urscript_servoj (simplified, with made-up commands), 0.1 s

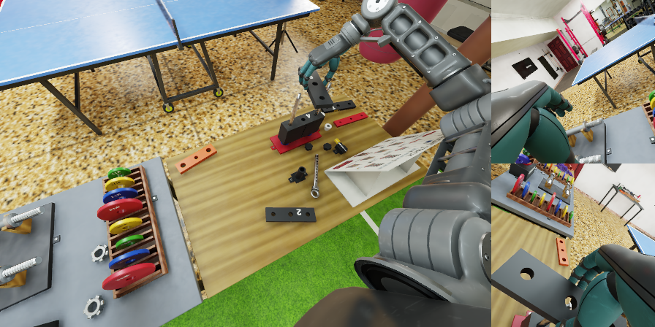R joints 116 95 -101 82 119 -87 -62, 421 -588 365, 0 0 -100, 61 79 0, 49, tips 16 14 125, 24 79 125, 6 79 125, -10 43 55. L joints -9 76 18 137 45 -62 48, 498 342 366, 39 -1 -92, -92 0 -39, 96, tips 15 12 123, 21 -106 124, 4 -106 125, -13 -107 122. Torso joints 371. Base. Head -45 60. Camera 207 -47 758, 35 -35 -87, -71 -71 0
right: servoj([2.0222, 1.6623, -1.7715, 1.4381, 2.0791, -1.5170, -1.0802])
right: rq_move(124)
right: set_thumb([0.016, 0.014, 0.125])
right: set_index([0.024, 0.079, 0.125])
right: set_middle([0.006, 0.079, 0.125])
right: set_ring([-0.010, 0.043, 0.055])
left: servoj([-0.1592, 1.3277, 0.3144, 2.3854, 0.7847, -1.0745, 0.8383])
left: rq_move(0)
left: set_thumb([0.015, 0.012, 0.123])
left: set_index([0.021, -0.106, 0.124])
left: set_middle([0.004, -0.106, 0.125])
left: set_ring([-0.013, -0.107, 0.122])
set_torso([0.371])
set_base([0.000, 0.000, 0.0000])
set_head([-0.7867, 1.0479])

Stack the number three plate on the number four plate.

right: servoj([2.0169, 1.7005, -1.7412, 1.4830, 2.0073, -1.4408, -0.9230])
right: rq_move(163)
right: set_thumb([0.019, 0.058, 0.110])
right: set_index([0.022, 0.056, 0.120])
right: set_middle([0.005, 0.056, 0.118])
right: set_ring([-0.010, 0.042, 0.056])
left: servoj([-0.1552, 1.3329, 0.3069, 2.3849, 0.7819, -1.0712, 0.8453])
set_base([0.000, 0.000, 0.0003])
set_head([-0.7883, 1.0481])
